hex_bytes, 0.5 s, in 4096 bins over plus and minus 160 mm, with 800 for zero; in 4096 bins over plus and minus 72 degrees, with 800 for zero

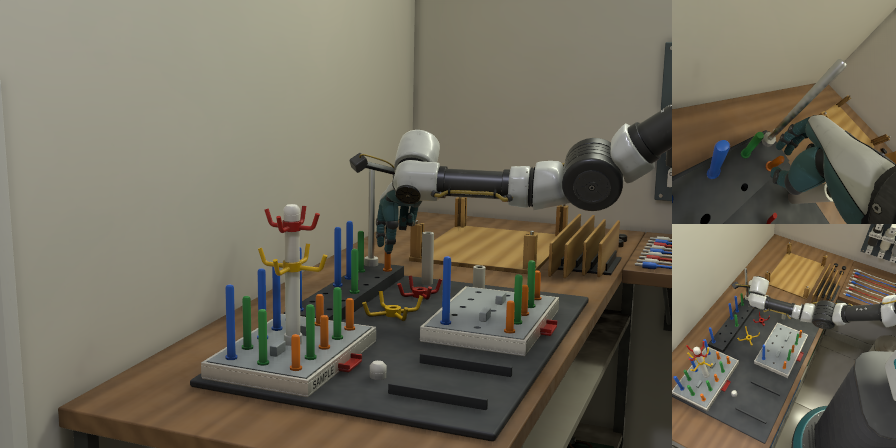R 98 452 1841, -11 99 4, -10 -5 99, 26, tips 15 26 124, 24 68 126, 6 68 125, -10 40 66, -22 39 59. Base. Camera 541, 0 22 98, 100 0 0

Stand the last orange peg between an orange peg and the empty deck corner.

7E17FD882800800800BA5800800800800800800800800800800800800800800800800800800
